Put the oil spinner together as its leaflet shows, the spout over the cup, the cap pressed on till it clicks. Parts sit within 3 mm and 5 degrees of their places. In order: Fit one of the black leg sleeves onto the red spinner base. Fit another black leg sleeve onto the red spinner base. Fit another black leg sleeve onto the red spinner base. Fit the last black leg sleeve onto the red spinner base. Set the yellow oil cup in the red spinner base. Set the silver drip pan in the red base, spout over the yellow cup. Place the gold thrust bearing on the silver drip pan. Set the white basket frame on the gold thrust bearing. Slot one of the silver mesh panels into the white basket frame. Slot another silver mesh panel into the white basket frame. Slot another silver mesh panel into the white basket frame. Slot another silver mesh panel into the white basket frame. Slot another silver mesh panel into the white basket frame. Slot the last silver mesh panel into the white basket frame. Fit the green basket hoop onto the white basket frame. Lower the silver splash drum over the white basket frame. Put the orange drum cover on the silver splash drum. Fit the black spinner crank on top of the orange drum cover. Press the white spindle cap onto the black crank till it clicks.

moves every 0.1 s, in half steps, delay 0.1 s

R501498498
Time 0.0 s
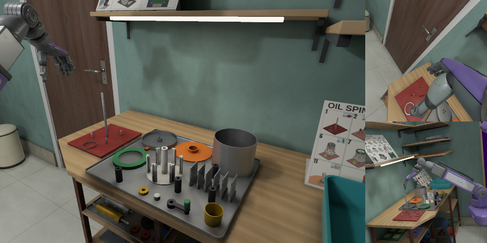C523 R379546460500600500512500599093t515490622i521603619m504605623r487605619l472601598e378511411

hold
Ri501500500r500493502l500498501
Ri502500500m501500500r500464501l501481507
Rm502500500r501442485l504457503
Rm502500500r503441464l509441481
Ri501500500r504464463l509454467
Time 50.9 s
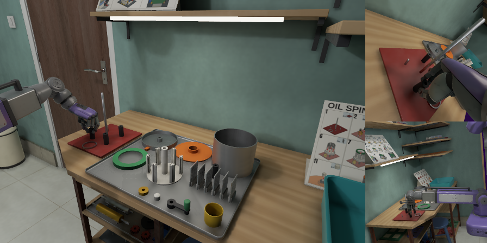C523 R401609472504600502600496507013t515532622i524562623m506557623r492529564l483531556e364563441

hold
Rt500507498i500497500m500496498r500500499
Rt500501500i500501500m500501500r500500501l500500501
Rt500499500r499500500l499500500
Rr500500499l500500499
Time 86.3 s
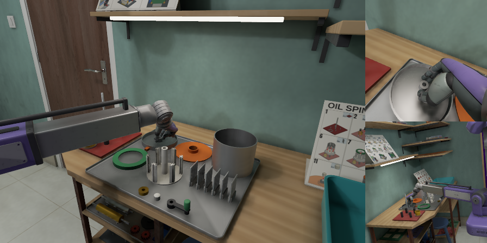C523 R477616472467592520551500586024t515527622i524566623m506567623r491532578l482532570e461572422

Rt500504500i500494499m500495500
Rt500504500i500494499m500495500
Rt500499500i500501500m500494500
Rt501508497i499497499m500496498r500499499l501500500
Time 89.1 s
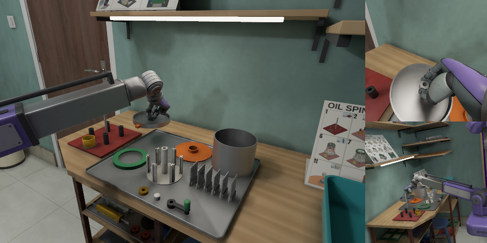C523 R465586473467592520551500586016t515531622i523561623m506562622r492528564l483531557e449544423

R430404507
R428406506500502500500
R425410507
R419418507
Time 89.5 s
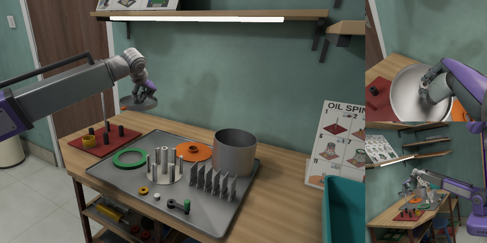C523 R449566475468592521553499585016t515531622i523562623m506562622r492528564l483531557e435529424

R412426503
R406442501
R402458501
R406478501500498500500
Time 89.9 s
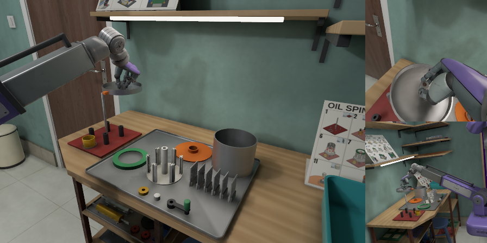C523 R433555476468592521553499585016t515531622i523562623m506562622r492528564l483531557e419520424

R415494500
R435512498
R456522499500498500500
R477522498
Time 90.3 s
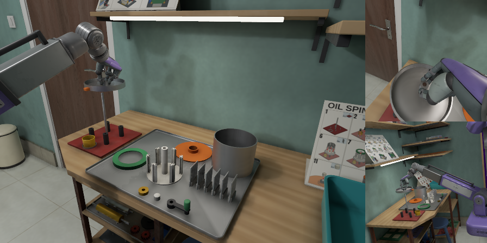C523 R418556476468593520552499585016t515531622i523561623m506562622r492528564l483531557e407522423

R488514498
R497506497t502521492m500490496
R499500497
hold
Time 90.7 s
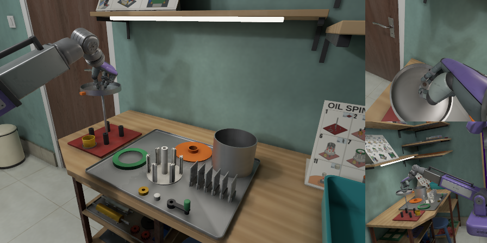C523 R416559476468593520551499586016t515531622i523561622m506562623r492528564l483531557e406524423

hold
R501498498500498500500
R501502498500496500500
R501506498501496498500
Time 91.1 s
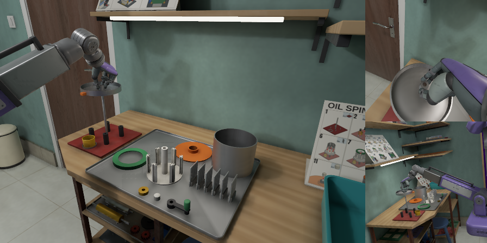C523 R416559477468593519550499586016t514531622i523561622m506562623r492528564l483531557e406524423

R499508497
R499510497
R501510498
R501508498
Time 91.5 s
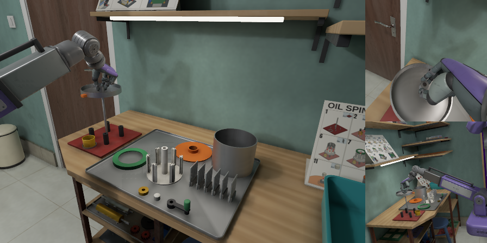C523 R416561477468593519550499587016t514531622i523561622m506562623r492528564l483531557e406527423

R501506498
R501504498
hold
hold
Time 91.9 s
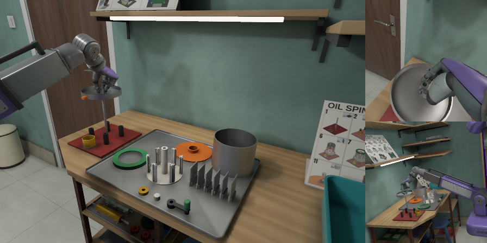C523 R416563477468593519550499587016t514531622i523561622m506562623r492528564l483531557e406528423

hold
R499510497
R499526497
R499546497
